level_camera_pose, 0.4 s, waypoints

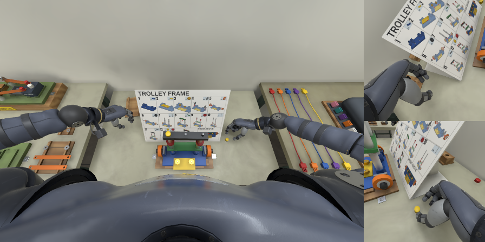R 268 644 240, -35 87 -36, -71 1 70, 19, tips 15 23 124, 15 70 126, 7 44 75, -10 40 66, -21 39 59. L -270 548 267, 0 100 -1, -64 0 -76, 28, tips 15 -26 124, 24 -69 126, 7 -68 125, -10 -40 66, -21 -39 60. Base. Head 0 63. Camera 691, 0 89 45, 100 0 0
R567661310465587464429501570019t500500500i500500500m500500500r500500500l500500500 L432637317500600499436500424028t500500500i500500500m500500500r500500500l500500500 B500500500 E500500

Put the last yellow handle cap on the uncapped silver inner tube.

R565669308465587464429500570020t499500500l500500499 Li500499500
